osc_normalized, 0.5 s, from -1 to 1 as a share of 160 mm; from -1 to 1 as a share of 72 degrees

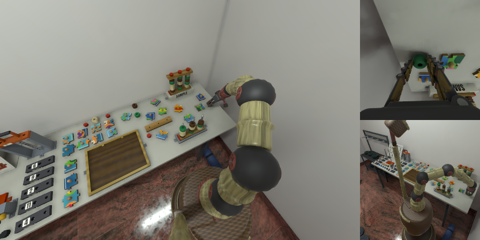R 704 -208 33, 40 14 -91, -32 95 1, 43. Base. Head -9 56. Camera 48 177 828, 55 -9 -83, -16 -99 0

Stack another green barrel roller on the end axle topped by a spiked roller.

[-0.008, 0.006, 0.126, 0.000, 0.000, 0.000, 0.51, 0.000, 0.000, 0.000, 0.000, 0.000]
